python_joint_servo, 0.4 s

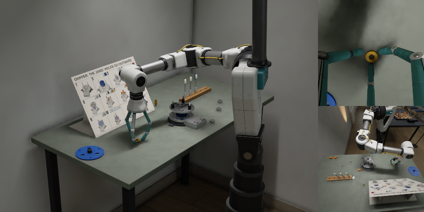R joints 80 38 -85 94 -102 87 81, 528 -102 14, 0 0 -100, -91 42 0, 37, tips 0 -25 199, 22 12 199, -22 12 200. Torso joints 303. Base. Camera -204 1749 1043, 29 -87 -40, -95 -32 1
arm.servo_j([1.389, 0.661, -1.480, 1.644, -1.781, 1.519, 1.414])
arm.gripper.move(0.037)
arm.move_thumb(0.000, -0.025, 0.199)
arm.move_index(0.022, 0.012, 0.199)
arm.move_middle(-0.022, 0.012, 0.200)
torso.move(0.303)
base.move(0.000, 0.000, 0.000)

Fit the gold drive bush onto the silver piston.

arm.servo_j([1.388, 0.662, -1.480, 1.645, -1.781, 1.518, 1.414])
arm.gripper.move(0.023)
arm.move_thumb(0.000, -0.018, 0.198)
arm.move_index(0.012, 0.007, 0.198)
arm.move_middle(-0.013, 0.007, 0.198)
